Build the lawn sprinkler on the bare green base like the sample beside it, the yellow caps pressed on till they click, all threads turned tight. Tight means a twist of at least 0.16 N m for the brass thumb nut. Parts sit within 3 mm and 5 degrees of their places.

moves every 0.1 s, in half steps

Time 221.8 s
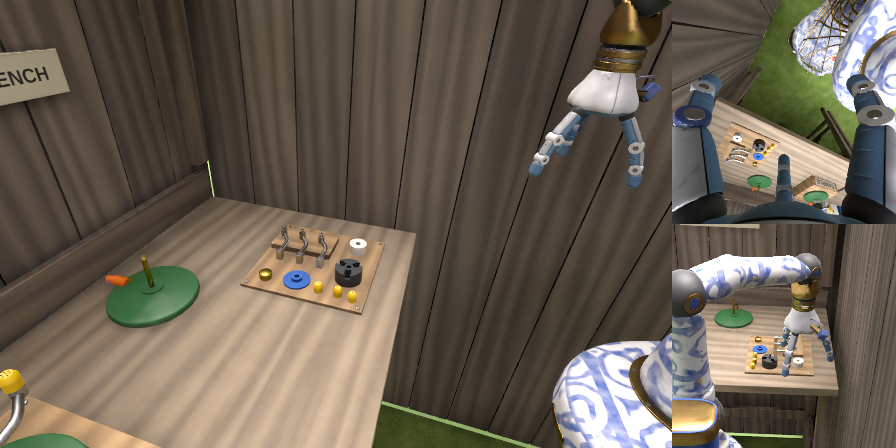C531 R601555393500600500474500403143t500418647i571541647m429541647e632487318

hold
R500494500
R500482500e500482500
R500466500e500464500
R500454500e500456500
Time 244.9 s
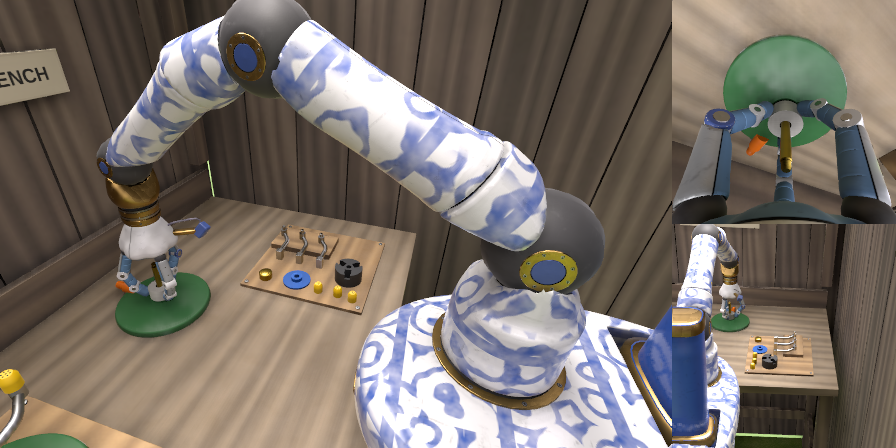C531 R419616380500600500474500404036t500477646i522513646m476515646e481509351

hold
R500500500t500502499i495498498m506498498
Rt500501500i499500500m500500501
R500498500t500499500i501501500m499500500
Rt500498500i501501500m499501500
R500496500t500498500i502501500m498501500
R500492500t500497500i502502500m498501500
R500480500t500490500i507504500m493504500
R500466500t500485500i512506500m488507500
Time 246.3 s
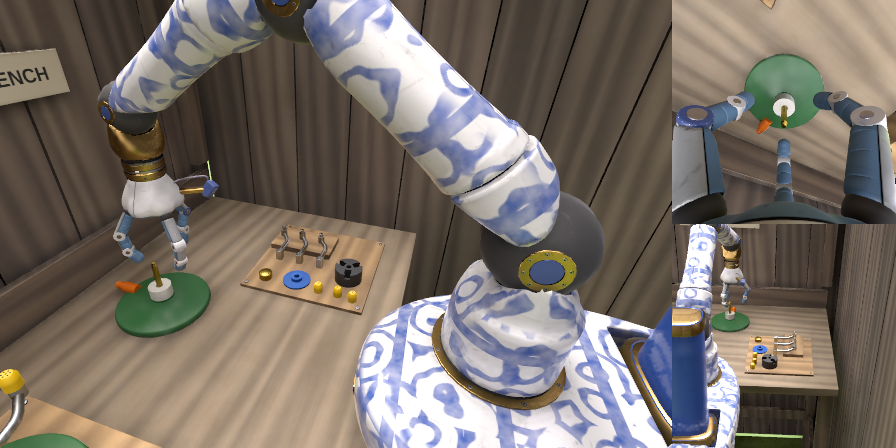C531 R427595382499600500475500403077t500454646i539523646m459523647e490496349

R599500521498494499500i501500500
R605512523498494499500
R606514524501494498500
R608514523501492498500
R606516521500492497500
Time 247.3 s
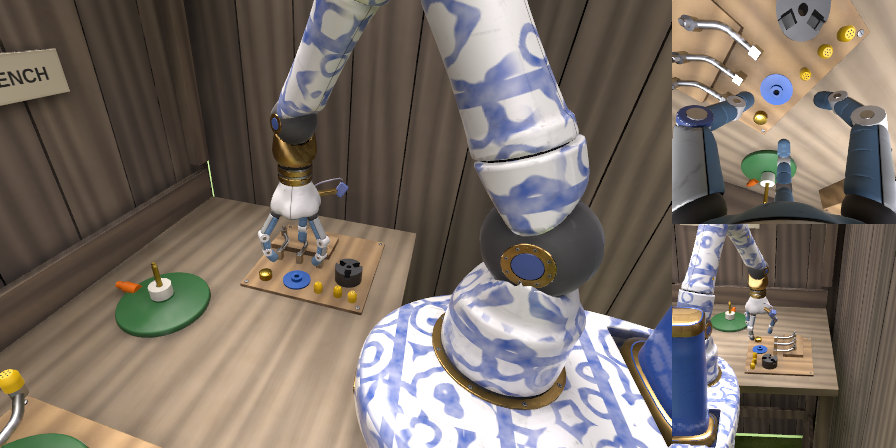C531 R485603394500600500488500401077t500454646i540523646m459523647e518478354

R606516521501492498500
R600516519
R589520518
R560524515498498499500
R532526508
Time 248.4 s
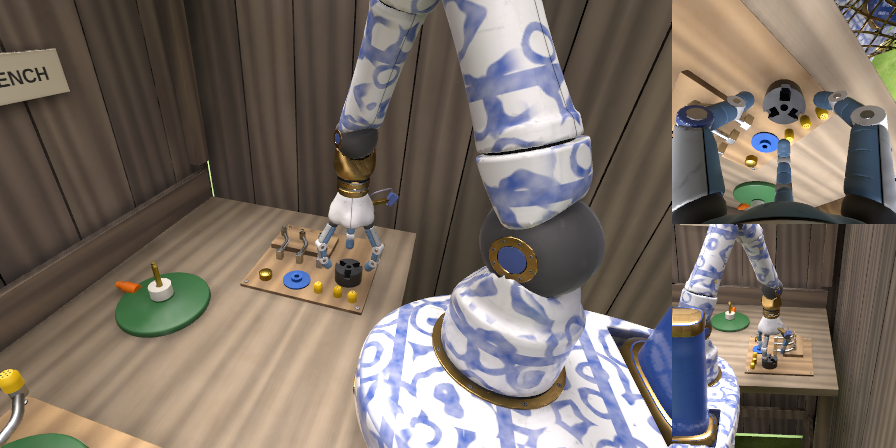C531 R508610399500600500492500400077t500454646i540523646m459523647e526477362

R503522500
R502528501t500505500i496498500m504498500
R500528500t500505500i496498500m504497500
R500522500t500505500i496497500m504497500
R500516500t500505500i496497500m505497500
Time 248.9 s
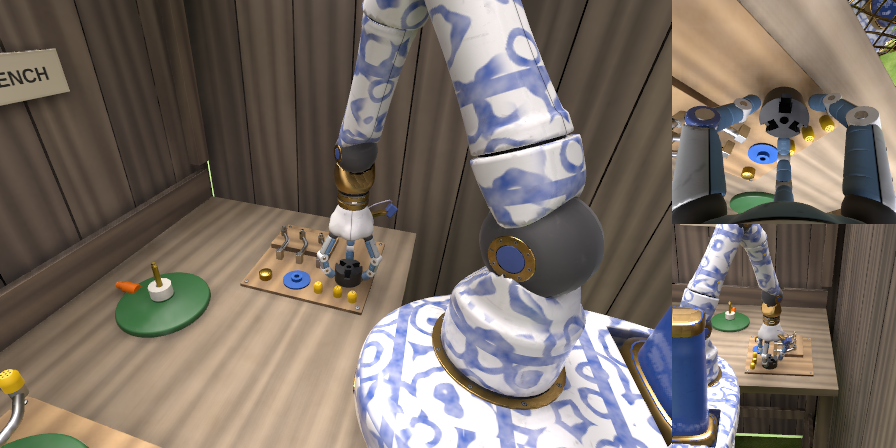C531 R508617399500600500491500400062t500462646i534520647m465520647e524481367

Rt500505500i496497500m505498500
Rt500505500i496498500m505498500
Rt500505500i496498500m505497500
Rt500501499i498499499m503498499
Rt500505498i492496497m508495497
Rt500510497i487492496m513492495
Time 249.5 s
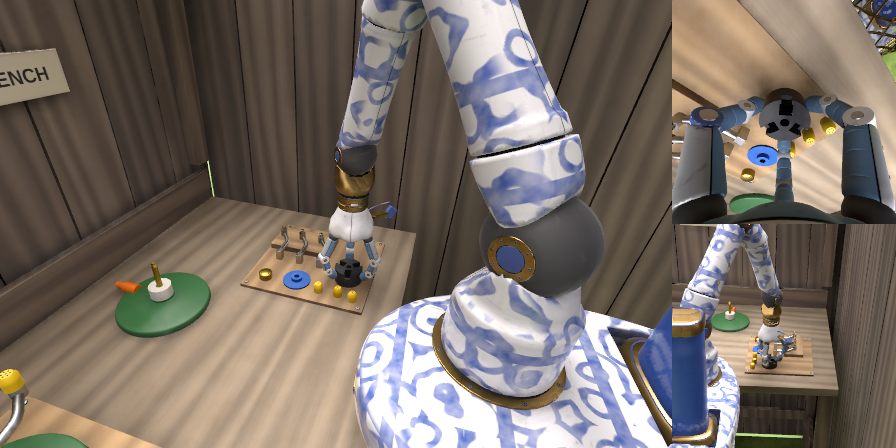C531 R508617399500600500491500400054t500466646i530517646m469518647e523481367

R500498500t500512497i486492496m515492495
R497484497
R490470497
R467458494500506500500t500510497
R440454488500514500500m513491496
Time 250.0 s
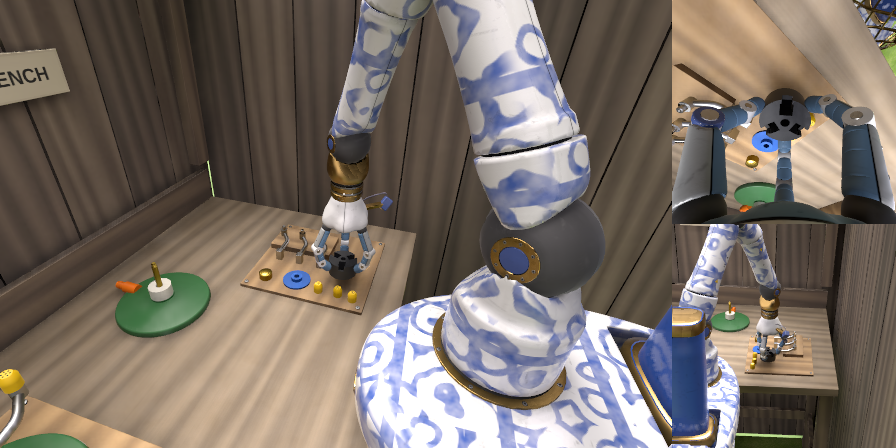C531 R503610398500600500488500401053t500467646i530517646m470518646e524479362

R421460483501522498500
R413468481500530500500
R410474481500536500500e460504467
R410476481500536500500e457508470
R410478481500536500500e460510473
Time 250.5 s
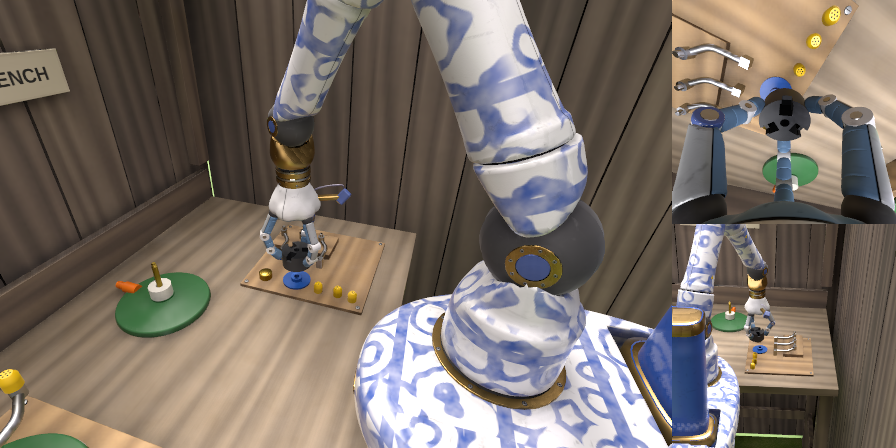C531 R479602393501600500459501409053t500467646i530517646m470517646e515478352

R410478481500536503500
R411478482500536503500
R411476480500536500500
R411478480500534500500
R410478481500534503500
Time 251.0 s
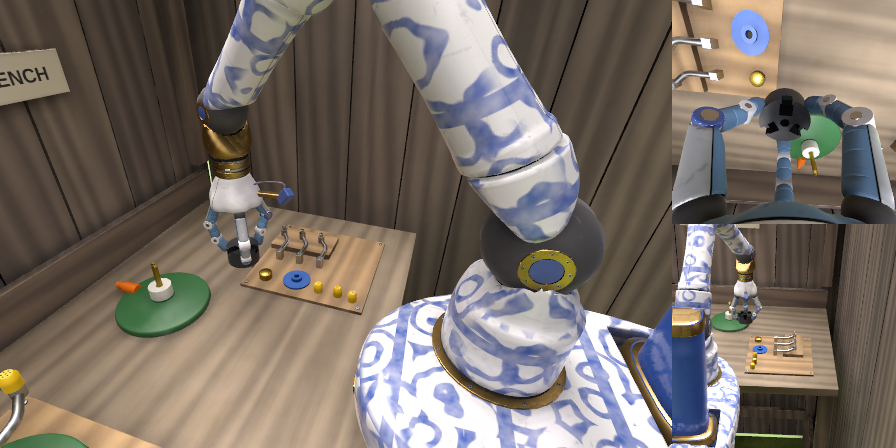C531 R455597387501600500432501427053t500467646i530517646m470517646e504483346

R411476482500536503500
R411476482500536500500i487491496m514492496
R410478481500536500500
R411480480499534502500
R413482481500526503500
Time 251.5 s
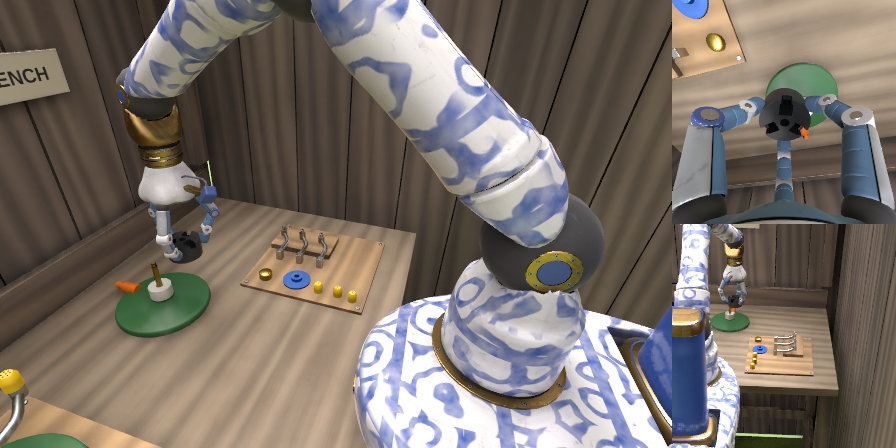C531 R431590382501600500412501453053t500467646i530517646m470518647e493491343

R416486483502516501500e455546489
R438498488502508501500
R462510493
R484510497499500502500
hold
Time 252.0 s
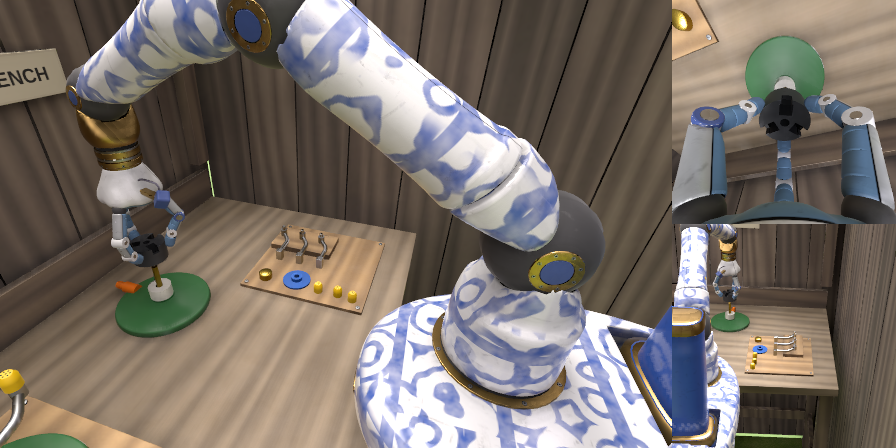C531 R418591379501600500409501458053t500467646i530517646m470518647e484501342

hold
hold
hold
hold
R501506498i488493496m513493496
R503512500t500509497m512493496
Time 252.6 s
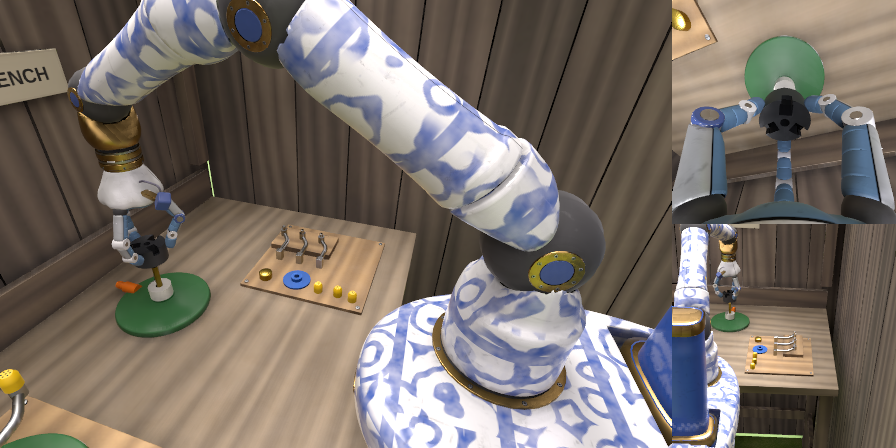C531 R419592379501600500409501458053t500467646i530517646m470518647e485501342

R500516500t500508498i489494497m511494497
R500518500
R500518500i490494497m510494497
R500520500t500508498
R500528500
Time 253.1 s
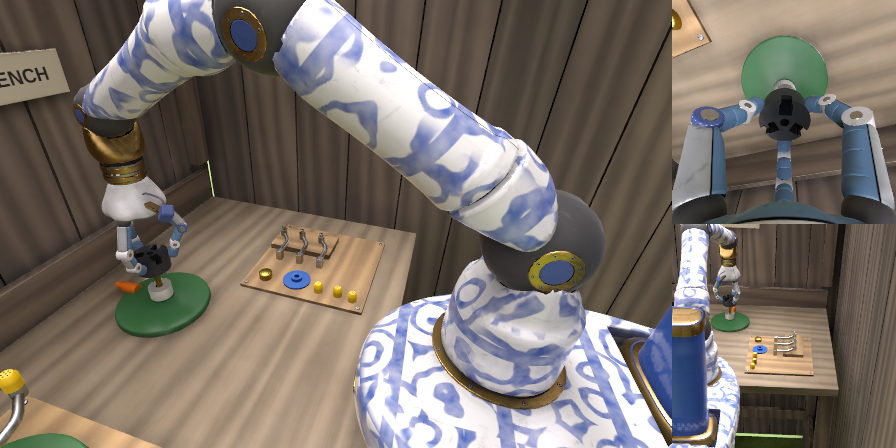C531 R419597379501600500409501458053t500467646i530517646m470518647e483502342

R500538500
R500540500
R500538500
R500528500
R500516500
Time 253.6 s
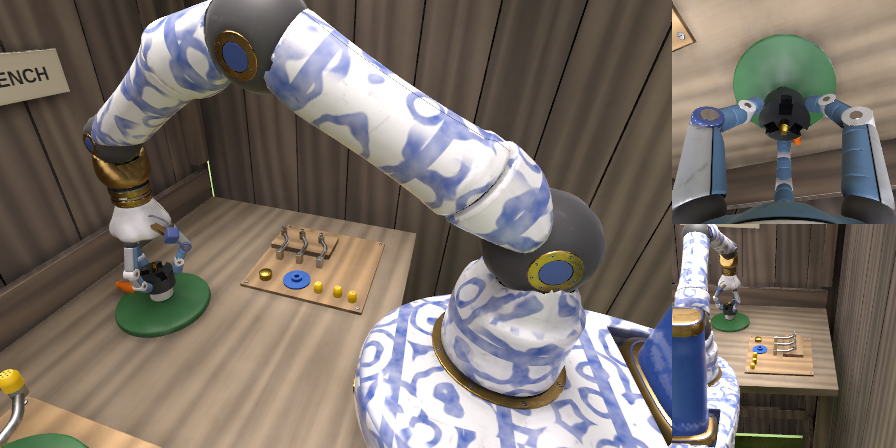C531 R419607379501600500409501458053t500466647i530517646m470517647e481507343

hold
Rt500508498i491495497m509495497
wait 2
Rt500504499i495497499m505497499
R500498500t500499500i500499500m501500500
Ri501500500m499500500
R500496500t500499500i501501500m499501500
Rt500498500i502501500m498501500
R500492500t500497500i502502500m498501500
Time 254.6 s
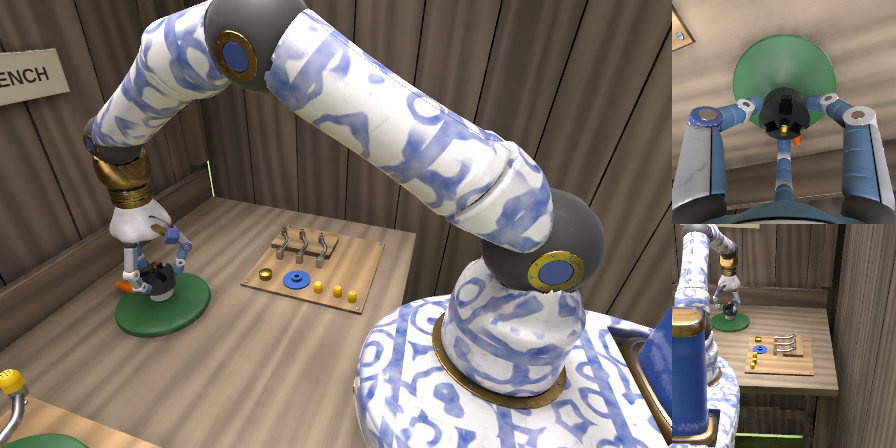C531 R419607379501600500409501458058t500464647i532518647m468519647e481507343

R502482501t500495500i503502500m496502500
R506470499m497502500
R522454502500498500500
R543446507500496500500i501501500
R572462509500486500500
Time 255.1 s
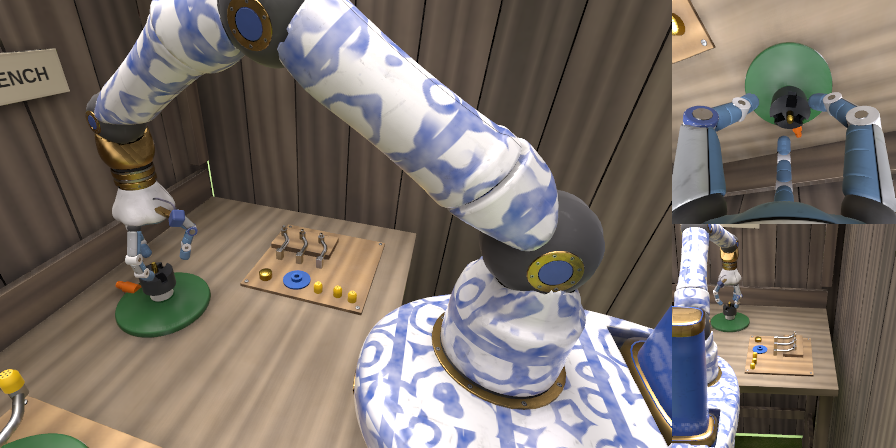C531 R423597380500600500410500457066t500459647i535520647m465520647e486499342

R594488511500474500500e554442497
R601506512500468500500e552450503
R604514512498466499500e551456510
R602518513498466499500
R602518513500466497500
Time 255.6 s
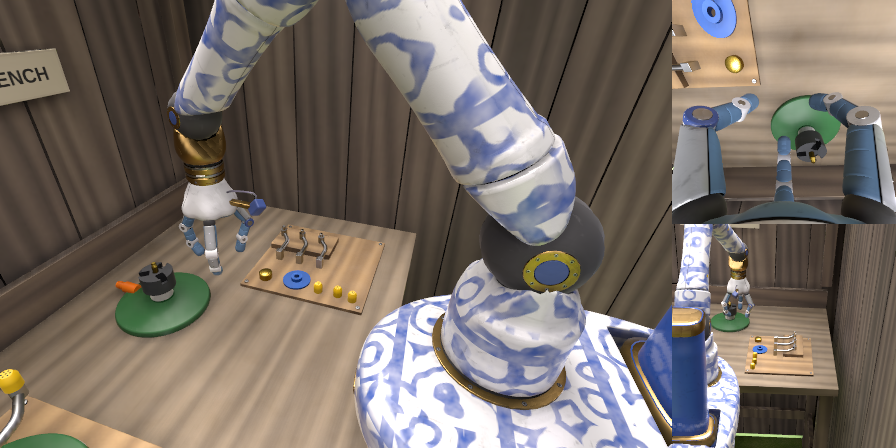C531 R450598383499600500426499433066t500459647i535520646m464521647e501485344

R604518512501466498500
R604518512500466500500
R602518513498466499500
R601518512500468497500
R596522511501474498500
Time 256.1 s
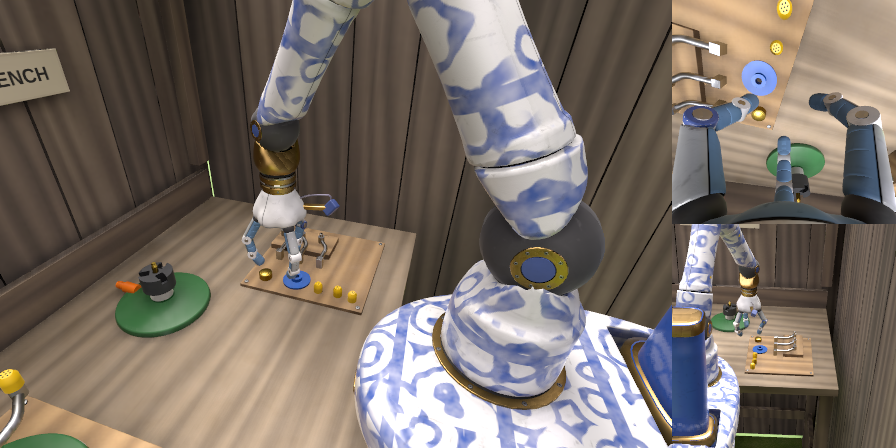C531 R478604387499600500451500413066t500459647i535520646m464521647e514478349

R585524509500482500500
R558526508
R532524505
R514514501
R504504501
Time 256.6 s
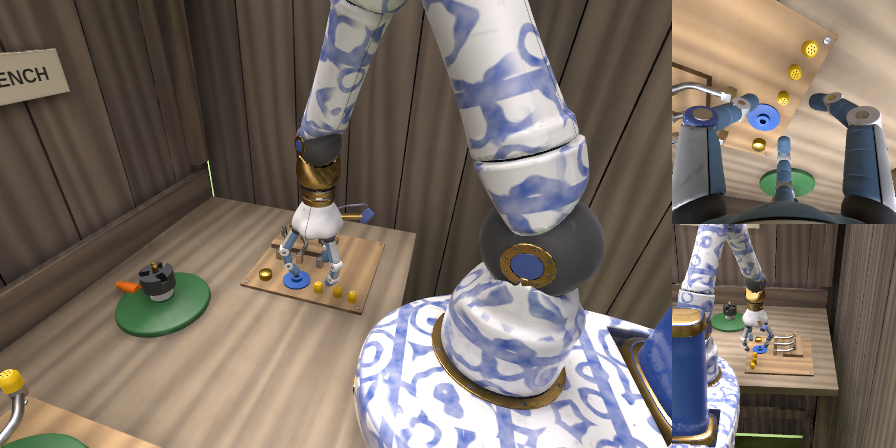C531 R492609389499600500458500409066t500459647i535520646m464521647e518478354

hold
hold
hold
hold
R500502500t500505500i496498500m504497500
hold
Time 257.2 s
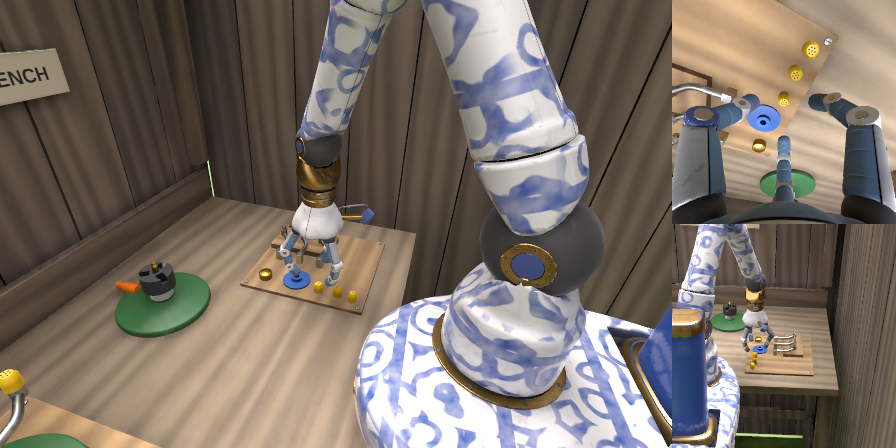C531 R492610389499600500458500409062t500462647i534519647m466520647e518478354

R502502501t500505500i496498500m505497500
Rt500505500i496498500m505498500
Rt500505500i496498500m505498500
R500502500t500505500i496498500m505497500
R502502501500500497500t500505500i496498500m505497500
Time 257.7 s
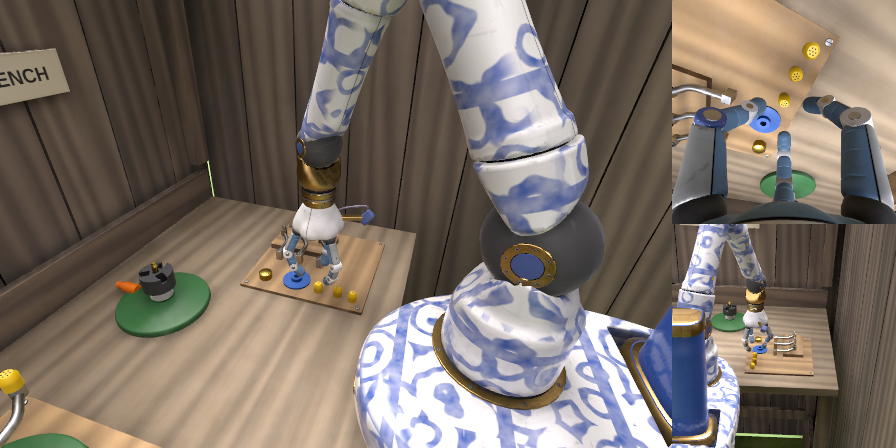C531 R492610389500600500458500409047t500469647i528516646m473516647e518478355

R502502501t500505500i496498500m505497500
R500502500500500500500t500505500i496498500m505497500
R500504500t500505500i496497500m505497500
R500512500t500505500i496497500m505497500
R500522500t500505500i496497500m505497500
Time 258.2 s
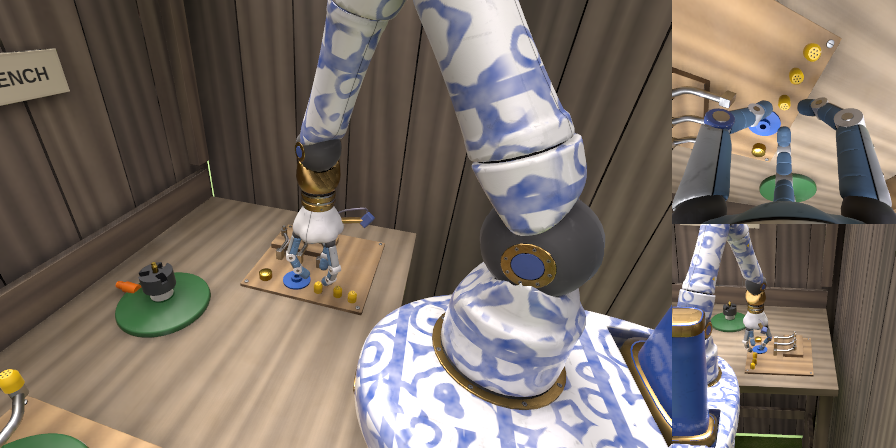C531 R493612389500600500458500409032t500477647i522513647m480512647e516479356

R500532500t500505500i496498500m505497500
R500538500t500505500i496498500m505497500
R498532499t500505500i496498500m505497500
R500522500t500505500i496498500m505497500
R501512498t500505500i496498500m505497500
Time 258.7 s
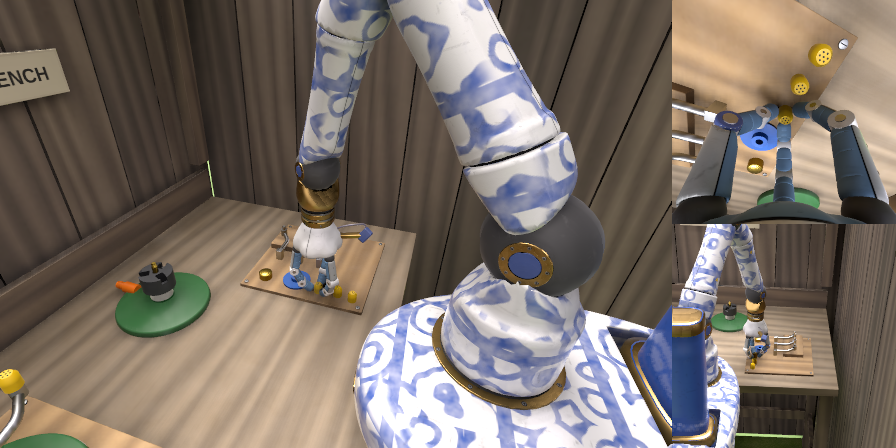C531 R493620389500600500458500409018t500485647i517510647m487508647e512484361

R501504498t500505500i496498500m505497500
Rt500501500i499499500m502499499
Rt500503497i495497497m506497496
Rt500507496i491494495m510494494
Rt500509495i488494494m511493493
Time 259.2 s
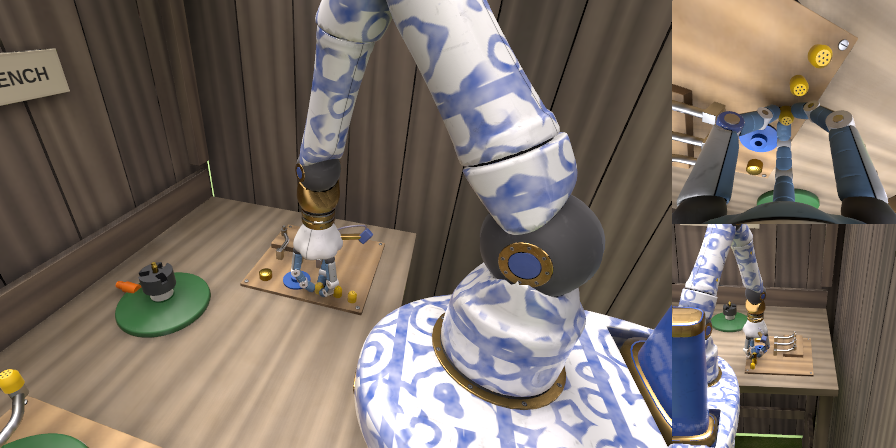C531 R493621389500600500458500409013t500487646i516509646m489506646e512484361

hold
Rm510495494
R499498502
R499486507t500507497i490493495
R500474516500502500500
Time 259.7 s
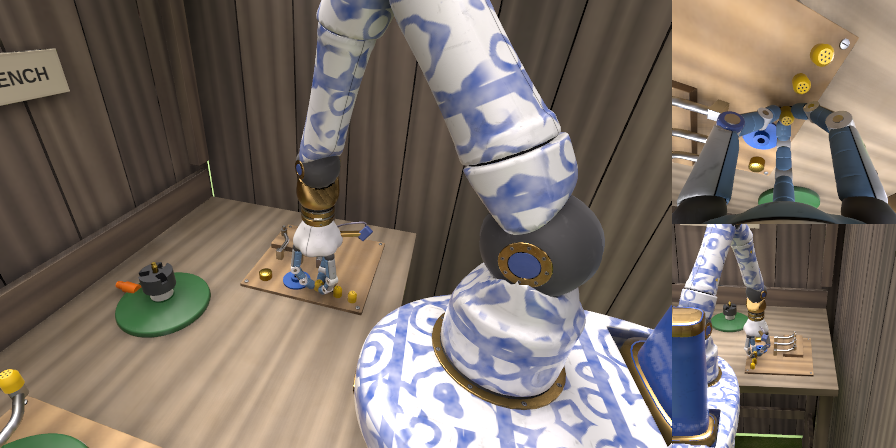C531 R492619390500600500458500409013t500487646i515509646m489506646e512483361

R502468532500514500500e507490488
R501466550500526500500
R499470558500534500500
R502476561500538500500
R504480562500540500500
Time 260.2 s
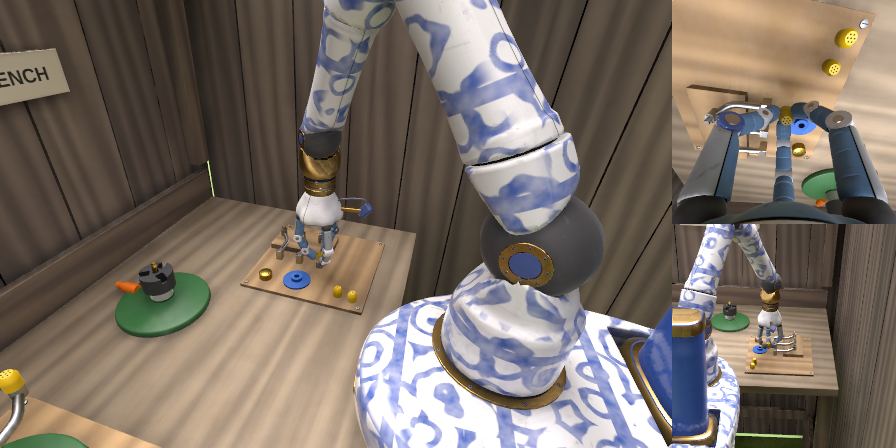C531 R493611404500600500434500425013t500487646i516509646m490505646e514482361

R501480562500540500500
R501480562501538498500i489493494m510496495
R501482562503538500500
R500484564502536501500
R503486564500532500500
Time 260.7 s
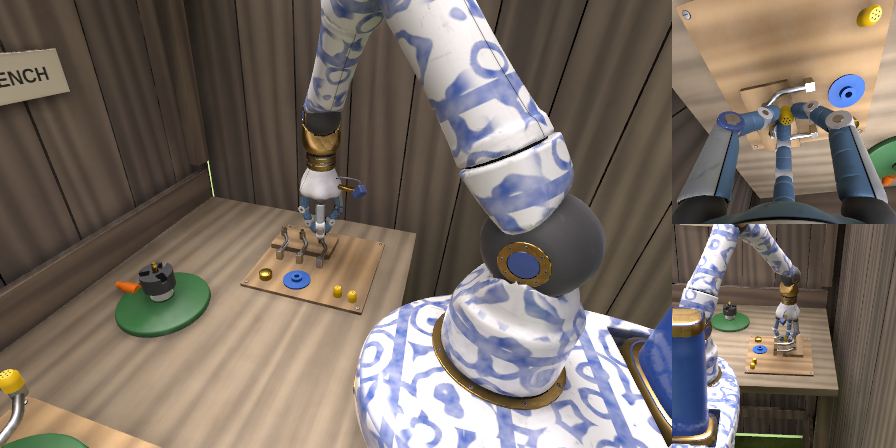C531 R493606421500600500412500452013t500487646i516509646m490506646e512486366

R501494552500520500500
R500502538
R499502520
R501502506
hold
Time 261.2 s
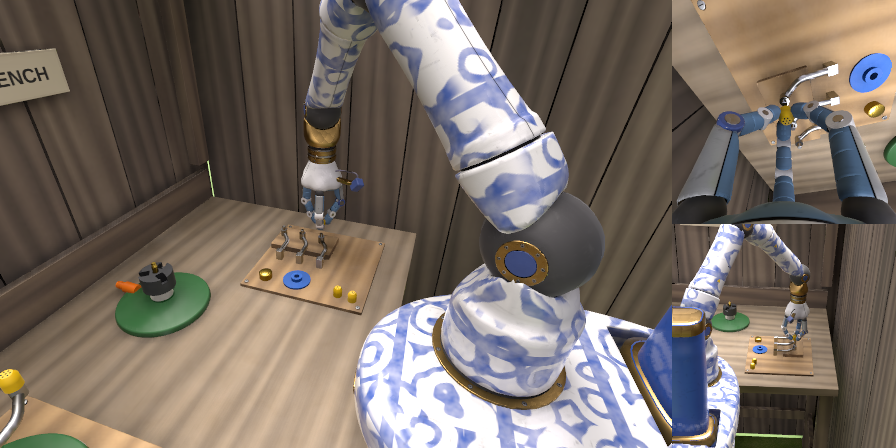C531 R493606428500600500409500458013t500487646i516509646m490506646e511490370

hold
Rm510497496
hold
hold
R499506502495500496500
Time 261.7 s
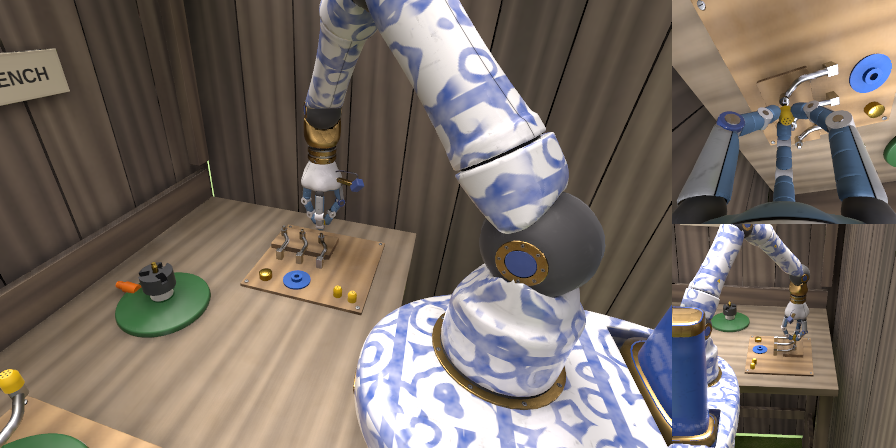C531 R493606428500600500409500458013t500487646i516509646m490506646e511490370

R499514504493500492500
R498518506493500492500
R497516503494500495500
R500516500495500496500
R500516500
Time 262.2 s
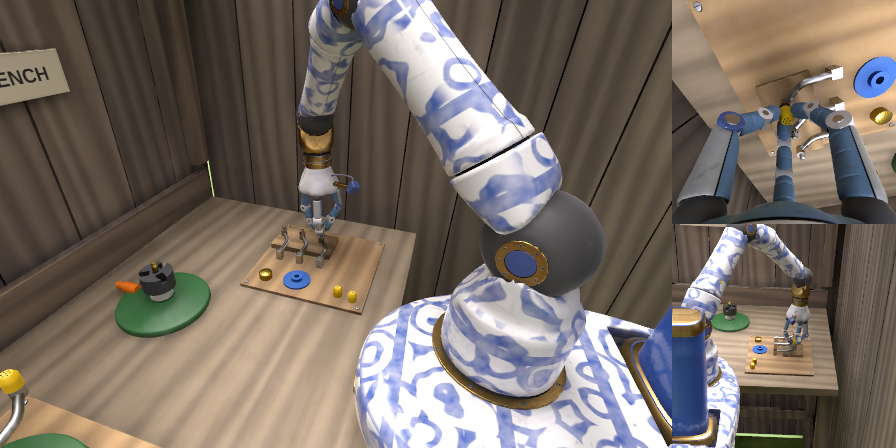C531 R493611429506600494409503458013t500487646i516509646m490506647e507495374

R500514500
R500510500
hold
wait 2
R502500501t500504498i494496497m505498497
R500502500t500501500i499500500m501500500
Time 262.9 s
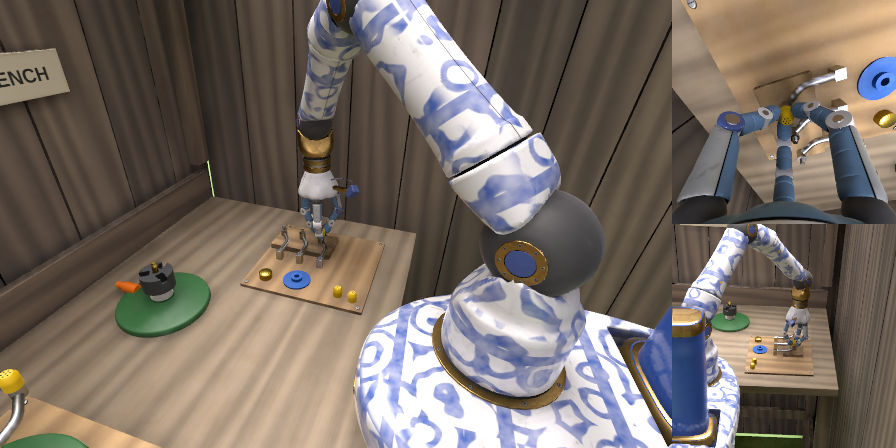C531 R493613429506600494410503458013t500487646i516509646m490506647e507496375

R500502500t500499500i501500500m499500500
Rt500498500i501501500m499501500
R500494500t500498500i502501500m498501500
R500488500t500497500i502501500m498502500e496496492
R501480498503500503500m498501500
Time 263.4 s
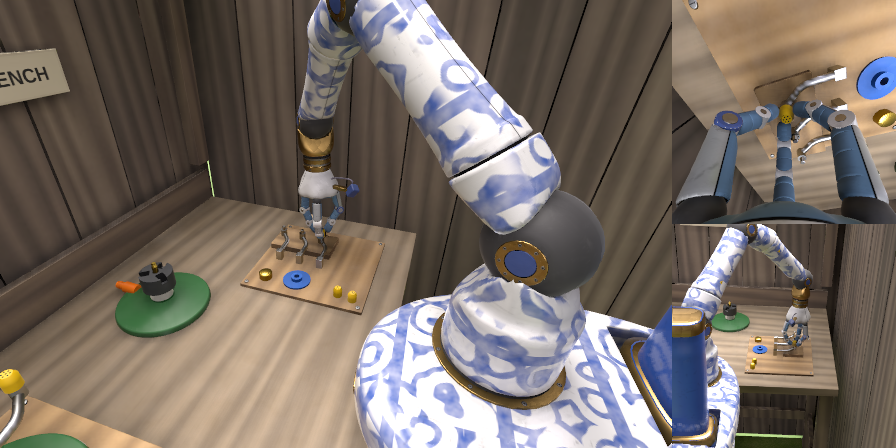C531 R493612429506600494409503458019t500484646i518510647m487508647e506496374

R501476496506500505500t500497500m496502500
R504476495507500508500i499500500
R504482495507500508500i498499500
R504490498505500504500
R500496500503500503500
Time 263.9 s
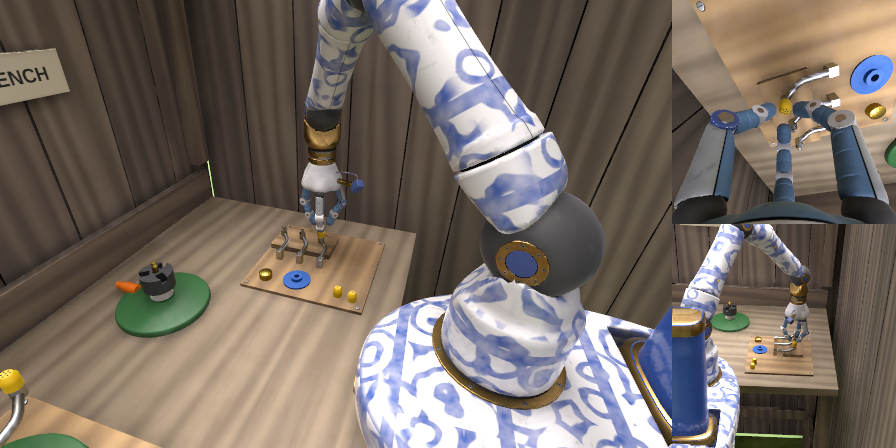C531 R493607428500600500409500458023t500481646i518510647m484510647e510490370

hold
R500498500
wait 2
R500500500
hold
Rt500502500i497499500m503498500
R500502500t500505500i495497500m505497500
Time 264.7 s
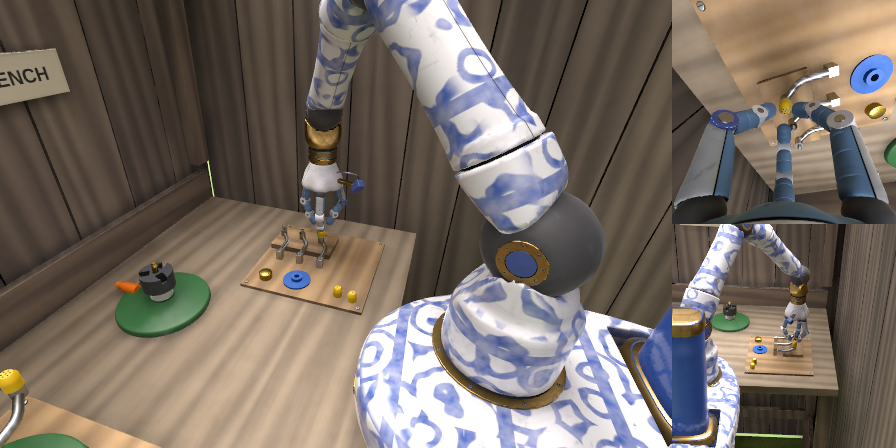C531 R493607428500600500409500458022t500481646i517509647m484509647e510490370

R498502499
R498502499t500505500i495497500m505497500
R498502499t500505500i495497500m505497500
R498502499t500505500i495497500m505497500
R500504500t500505500i495497499m505497499
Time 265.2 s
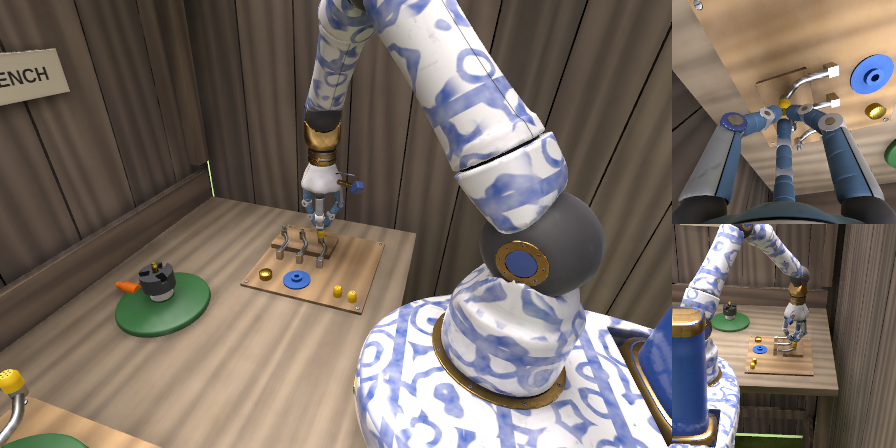C531 R493607428500600500409500458006t500489646i509505647m491505647e510490370

R500504500t500505500i495497499m505497499
R500504500t500505500i495497500
R500506500t500502499i497498498m504498498
R500512500t500505498i494496497m507496497
R500514500t500507497i491495495m510494495
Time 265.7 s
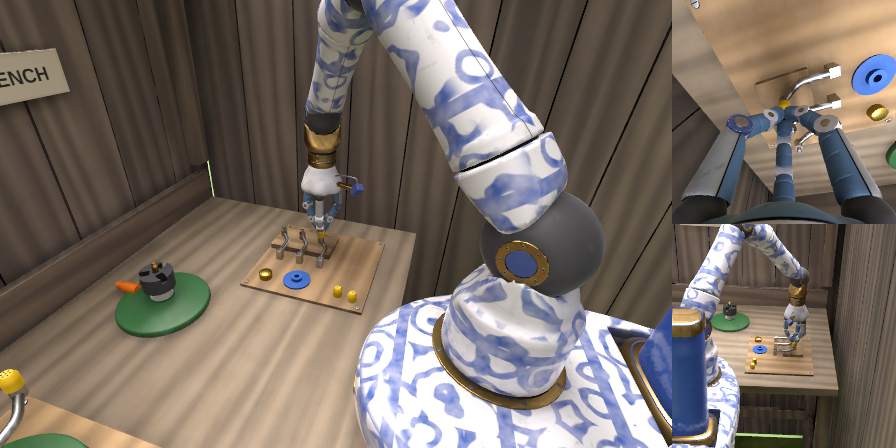C531 R493609428500600500409500458000t500492647i507504647m493504647e510491371

R501520498t500507496i490495495
R501524498
R503526500
Rt500507497
hold
hold
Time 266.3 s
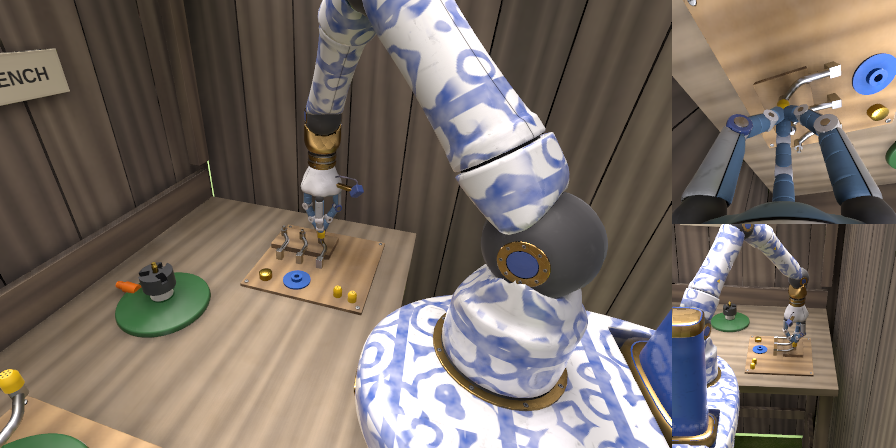C531 R492609428499600501409499458000t500493647i508503647m493503647e510491371

R503514500t500505497i492497496m508497496
R503504500t500496499i500502498m499501498
R503498500t500487500i509507500m490507500
R503494500t500485500i513508500m486508500
R500492500
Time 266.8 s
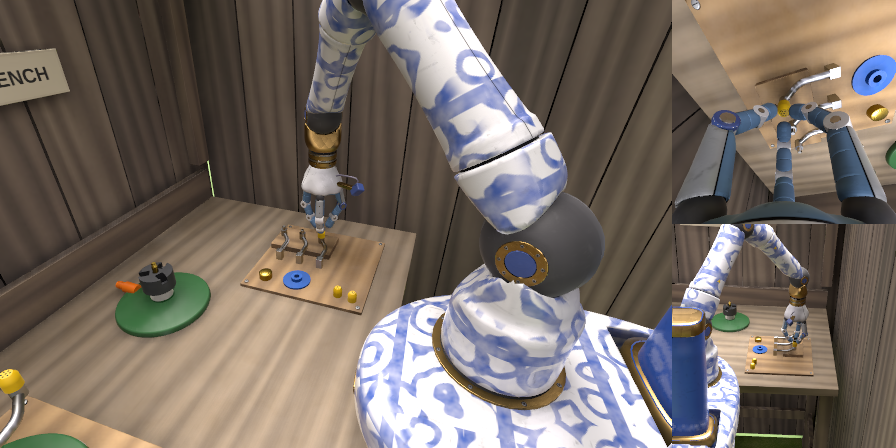C531 R493608428500600500409500458022t500480647i516509646m484509647e510491371

Rt500494500m493504500
R500498500
hold
hold
hold
R500514500t500505500i495497500m504498500
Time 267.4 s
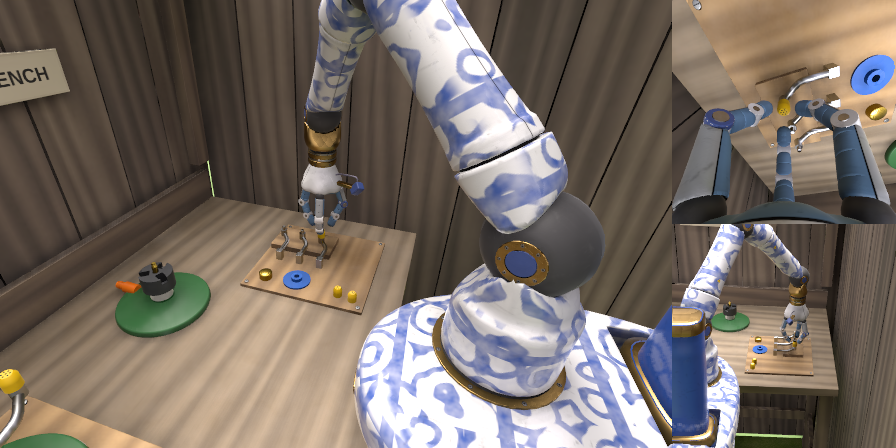C531 R493608428500600500409500458031t500476647i520511647m480512646e510490370

R500526500
R500528500t500505500i495497500m504498500
R500520500t500505500i495497500m504498500
R501512498t500505500i495497500m504498500
Rt500505500i495497500m504498500
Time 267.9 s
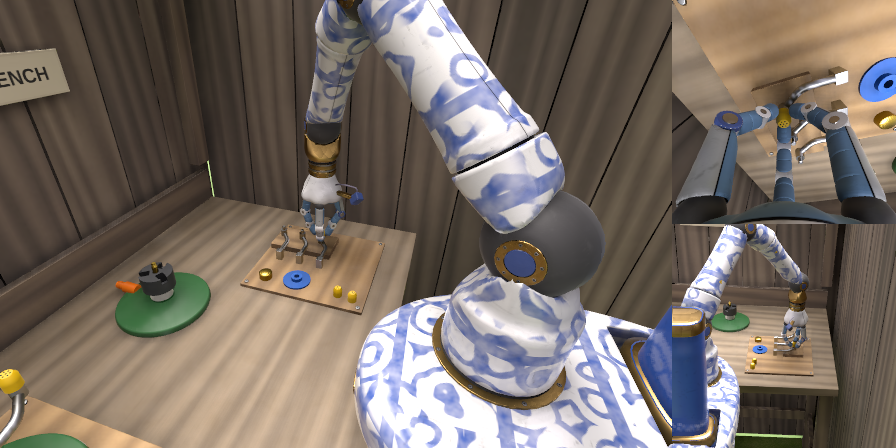C531 R493614428500600500409500458016t500484647i513507647m485509647e509493373

R500500500t500501500m504497500
Rt500503498i495498497m504498498
Rt500506496i491495494m508495495
Rt500508496i489494494m510495494
Ri490495495
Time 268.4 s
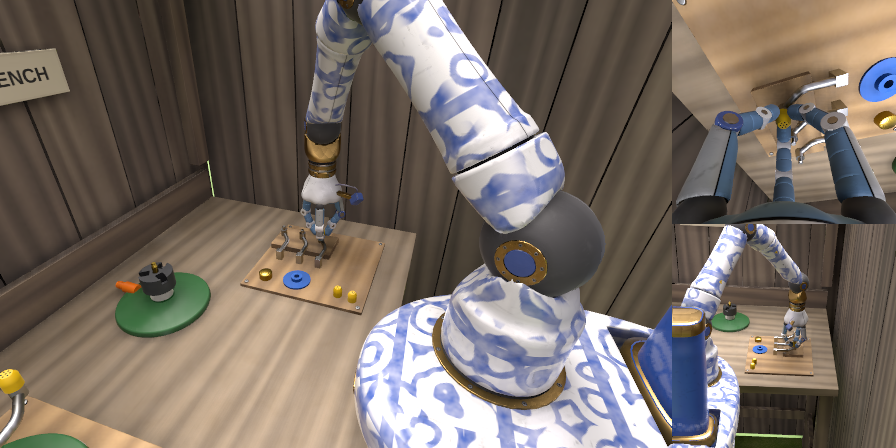C531 R493614428500600500409500458013t500486646i512506646m487508646e509493373

Ri491495495
R500494500
R498486499
R490474490498504499500
R476464473498510499500
R461462459500524500500
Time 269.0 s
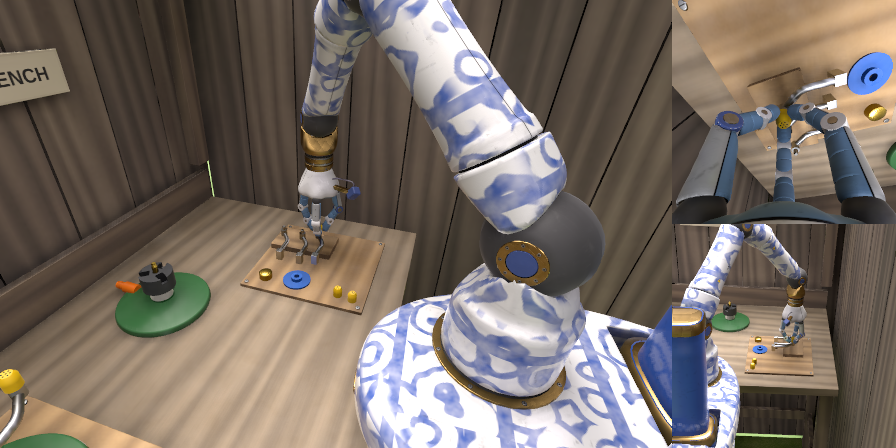C531 R490608425500600500408500461013t500486646i512506646m487508646e509490369

R453468447500544500500
R448474443500560500500e471486438
R445480440500564500500
R445482440499564502500
R447482442499564502500
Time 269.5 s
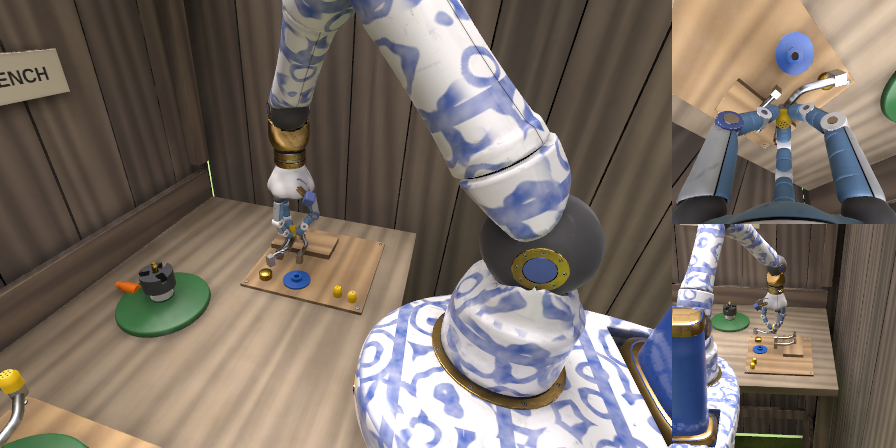C531 R477601410499600500401499512013t500486646i512506646m487508646e503486353

R450482441500566500500
R448482440500566500500
R447482442499564502500
R448482443499564502500
R448482443499564502500e483506445
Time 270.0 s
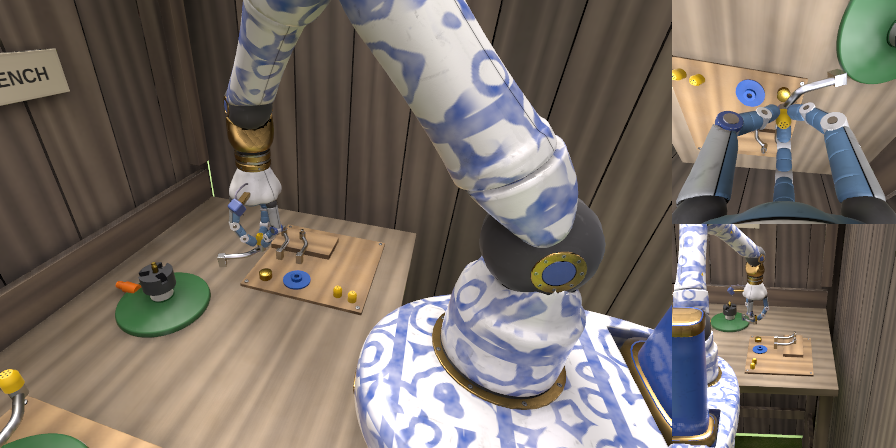C531 R463597394499600501425499567013t500486646i512506646m487508646e499486338

R447482442499564502500e482508442
R447482442499564502500
R448480443499566502500
R448484440499562502500
R443488436499552502500
